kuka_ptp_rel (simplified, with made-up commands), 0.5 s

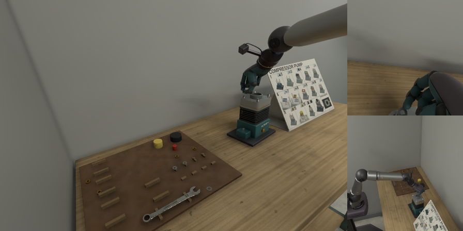R joints 45 29 41 82 -30 40 37, 645 -149 195, 9 17 -98, 87 -50 0, 3, tips 18 33 107, 19 58 109, 6 44 64, -10 42 58, -22 42 52. Torso joints 595. Base. Camera 183 429 417, 82 -42 -40, -48 -87 -9

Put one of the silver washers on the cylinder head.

PTP_REL {A1 -0.18, A2 -0.03, A3 -0.22, A4 0.48, A5 -0.18, A6 -0.47, A7 0.35}
GRIP(0.3)
